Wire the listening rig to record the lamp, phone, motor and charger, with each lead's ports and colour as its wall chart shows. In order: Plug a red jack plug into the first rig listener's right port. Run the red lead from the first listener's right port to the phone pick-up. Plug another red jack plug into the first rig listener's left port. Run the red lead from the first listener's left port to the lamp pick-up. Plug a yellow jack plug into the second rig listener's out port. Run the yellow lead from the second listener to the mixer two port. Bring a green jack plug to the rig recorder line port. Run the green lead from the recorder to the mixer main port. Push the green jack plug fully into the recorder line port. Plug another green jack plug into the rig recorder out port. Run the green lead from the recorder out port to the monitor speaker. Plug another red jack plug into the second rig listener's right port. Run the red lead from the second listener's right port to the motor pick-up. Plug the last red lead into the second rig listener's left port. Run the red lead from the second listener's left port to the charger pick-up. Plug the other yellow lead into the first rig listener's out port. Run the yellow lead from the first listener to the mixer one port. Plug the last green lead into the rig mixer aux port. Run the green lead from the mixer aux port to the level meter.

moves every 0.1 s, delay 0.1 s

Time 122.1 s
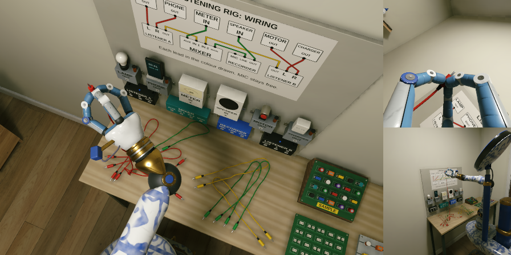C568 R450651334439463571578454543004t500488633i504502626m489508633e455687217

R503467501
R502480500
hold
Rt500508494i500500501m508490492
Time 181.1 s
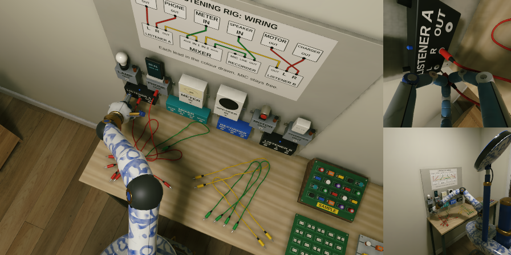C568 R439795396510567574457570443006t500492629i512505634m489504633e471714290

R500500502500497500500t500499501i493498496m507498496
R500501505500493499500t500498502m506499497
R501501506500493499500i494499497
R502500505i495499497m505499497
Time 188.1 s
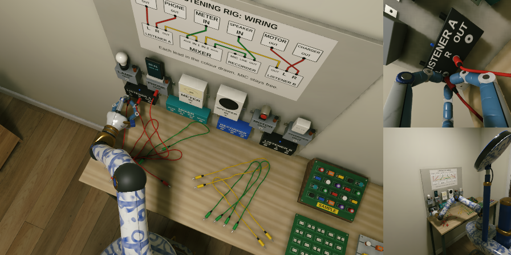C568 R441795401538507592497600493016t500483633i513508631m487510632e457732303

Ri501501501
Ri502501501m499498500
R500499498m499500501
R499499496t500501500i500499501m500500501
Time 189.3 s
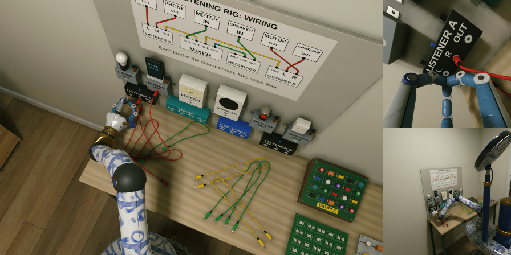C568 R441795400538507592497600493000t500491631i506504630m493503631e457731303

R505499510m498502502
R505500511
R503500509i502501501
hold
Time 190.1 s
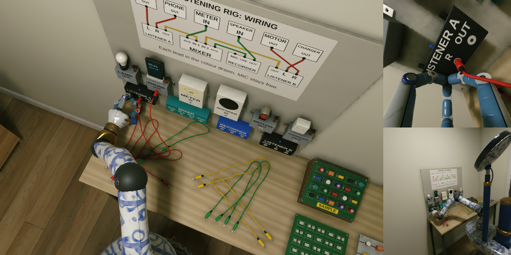C568 R442795403538507592497600493004t500490633i509505633m492505632e458733303

hold
hold
Rt500497500i503502500m496502500
Rt500492500i507504500m492504500
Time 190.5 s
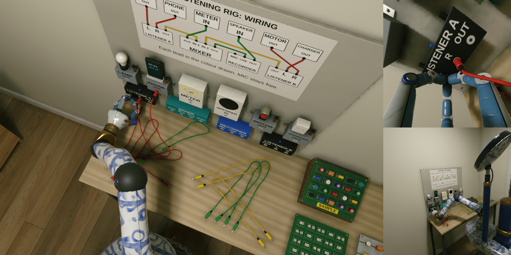C568 R442795403538507592497600493004t500490633i509505633m492505632e458733303

hold
hold
hold
hold
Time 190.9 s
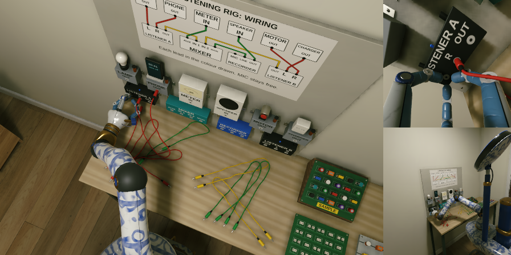C568 R442795403538507592497600493020t500482632i516509633m484509632e458733303

hold
Ri501500500
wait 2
R498500494t500497500i503502500m498502500
R495499488
R493496484m498501500
R492492481i501500500
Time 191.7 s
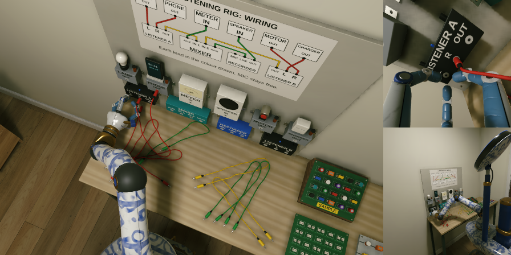C568 R441795400538507592497600493025t500480633i518510632m483510632e458731303

R491490478
R490489475
R488487473i499500500
R487483470
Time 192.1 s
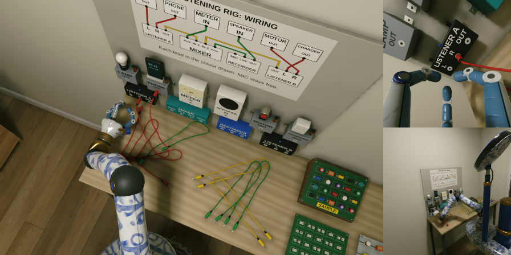C568 R437790389538507592497600493027t500479632i519511633m482510632e456724298

R487481469
R488481469
R487482469
R488483471
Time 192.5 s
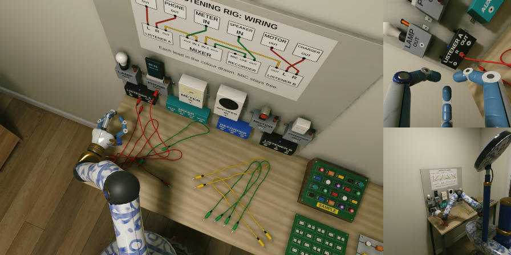C568 R432783377537507592497600493026t500479633i518511632m482510632e455717293

R493489482
R497496494
hold
hold
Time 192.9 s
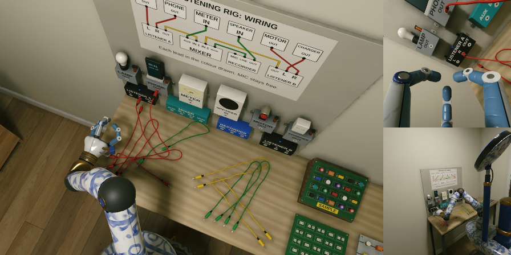C568 R428778369538507592497600493026t500479633i518511632m482510632e454713289

Re497499498
Re489495493
Re482492488
R499500499e480491486
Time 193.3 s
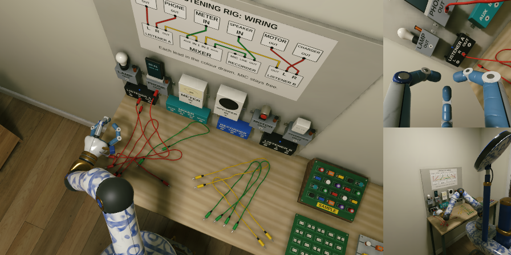C568 R428778370538507592497600493026t500479633i518511632m482510632e451712287

Re480492486
Re483494488
hold
hold
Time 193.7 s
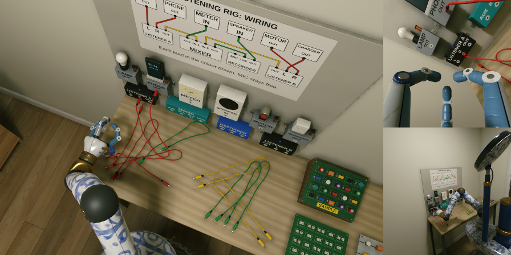C568 R428778369538507592497600494026t500479633i518511633m482510632e443708282

hold
R510506490497504501500
R521512480494508503500
R528515474491514507500
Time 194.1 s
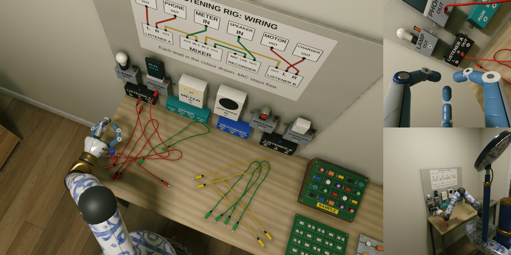C568 R430779368540509591496600492026t500479633i518511632m482510632e443708281

R531517472490521511500
R530517473491524514500
R527515475493525515500
R525514478494526515500
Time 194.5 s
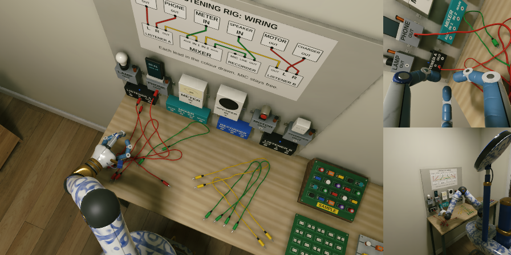C568 R443787355560527575478596483026t500479633i518511632m482510632e446705279

R523513480494527515500
R522512481495527516500
R521511482497527516500
R521510484497526516500
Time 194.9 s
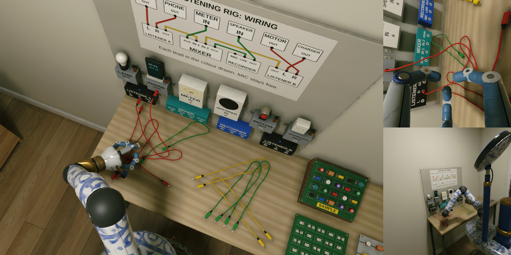C568 R454793345575548546451587491026t500479633i518511632m482510632e450705279

R520510484497526516500
R521510484497527515500
R521510484497527514500
R521511484497527514500
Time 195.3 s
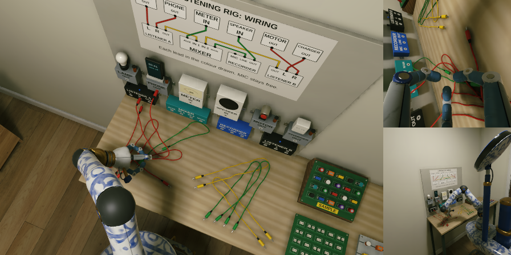C568 R462798337574566514432573512026t500479633i518511632m482510632e456704280

R522513483497527514500
R523515483496526513500
R522517484495525512500
R517520488495520509500
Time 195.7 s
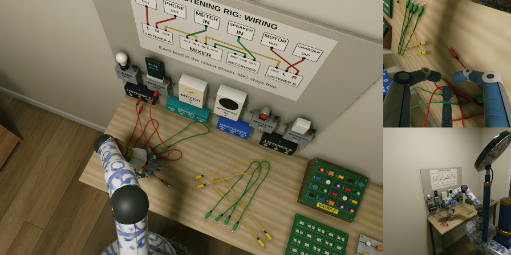C568 R471805328558580484429560538026t500479633i518511632m482510632e465705281

R510520493496514505500
R505513496497508503500
hold
hold
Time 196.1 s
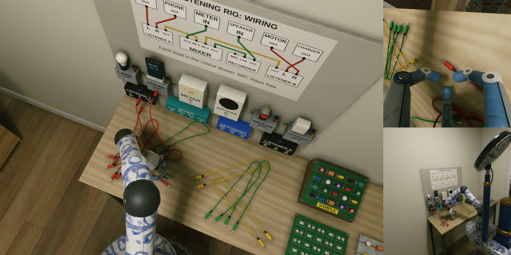C568 R476812324545583467434556550026t500479633i518511632m482510632e471709285

hold
R504501492500498500500
R508503484500497499500
R508507484
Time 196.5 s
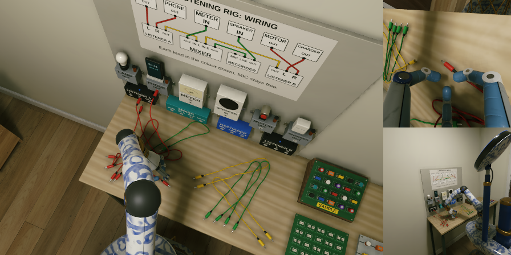C568 R477813323545583467433556549026t500479633i518511632m482510632e471708284

R506511489500499500500
R503512494
R501510497
R500505500
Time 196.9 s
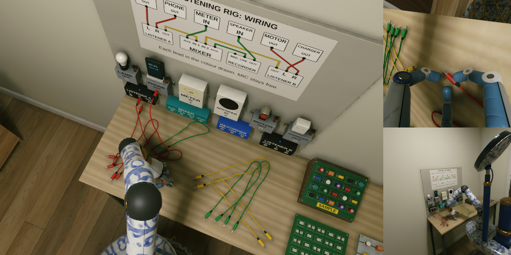C568 R479817317546583468432556548026t500479633i518511632m482510632e472708283

hold
R500500500
hold
Rt500503500i498498500m502499500
R501503501t500508500i496497500m507496500
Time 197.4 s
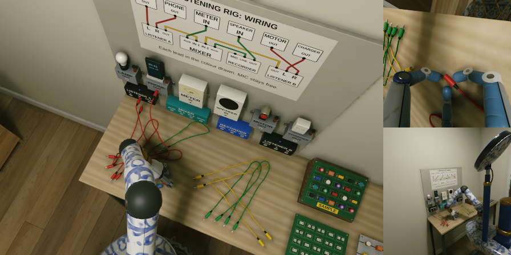C568 R479818317546583468432556548026t500479633i518511632m482510632e472708284

R501506501m504498500
R501504501t500504500i496498500m504498500
Rt500503500i496498500m504498500
Rt500503500i495499500m504498500
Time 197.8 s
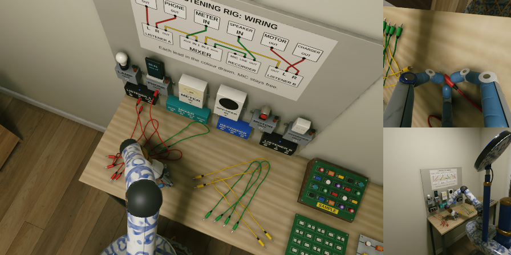C568 R479820318546583468432556548014t500486633i514507632m487508633e472709285

Rt500501499i497500498m503499498
Rt500502498i496498497m504498497
hold
R500499500i496498497m504498497
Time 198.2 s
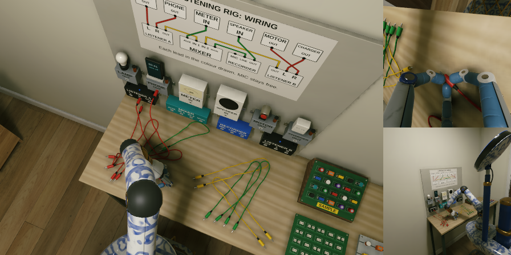C568 R480820318546583468432556548010t500488631i512506632m488506632e472709285

R500494500t500502499i495498496m505498496
R500489500500499499500i494498496m506498496
R499487499t500502499i493498495
R499486500500499498500i492497495m507498495
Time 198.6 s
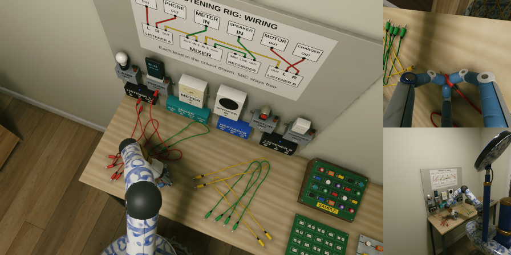C568 R480817318547583468432556547009t500489631i512506632m488506632e471708284

R499484501501498497500t500502499i492497494m508497494
R498481501501497497500i491496493m509497494
R498479501501496496500t500502499i490496493m510497493
R497477501501495495500t500503499i489496492
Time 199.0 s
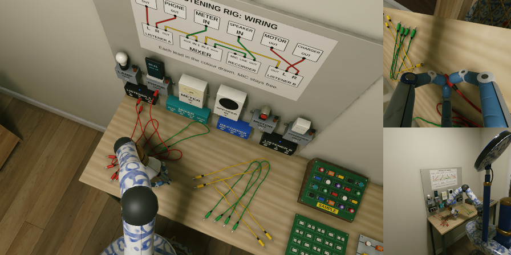C568 R479809318551581471433558546008t500490630i512505632m489505632e470704280

R496474502501494494500m511496492
R495472502501494493500i488496491m512496492
R494468502502492491500t500503499i487495490m513496491
R493464503502490489500t500504498i486495489m513495490
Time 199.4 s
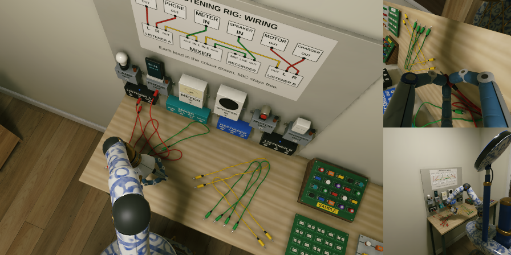C568 R477797319561576478435564541008t500490630i512505632m489506632e466700274

R492459503503488487500m514495490
R492456504503487485500
R491450504504484482500t500503499i485495488m514495489
R490445505505481479500t500502500
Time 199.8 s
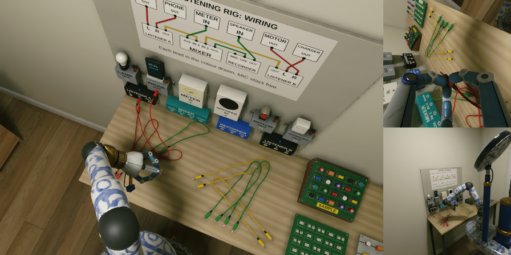C568 R475778321578563495442575532007t500491629i513505632m489506632e460695266

R489443504506480477500
R489443504506479476500m514495489
R490444504506478476500i484496488
R490444504506478476500t500501501
